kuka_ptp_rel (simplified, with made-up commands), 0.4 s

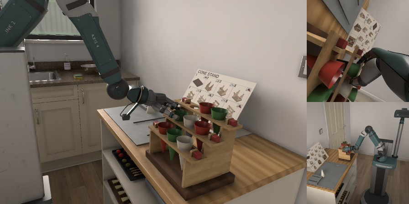R joints 103 31 126 -48 -76, -98 -576 193, -72 -57 -39, 62 -79 0, 34, tips 15 13 125, 15 80 125, 7 43 71. Torso joints 722. Base. Camera -702 -129 473, 83 -47 -31, -48 -88 4

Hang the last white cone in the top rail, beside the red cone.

PTP_REL {A1 -1.40, A2 -4.28, A3 3.72, A4 0.55, A5 0.09}
GRIP(34.4)
SET_middle({middle_x 0.0, middle_y 0.0, middle_z 1.1})
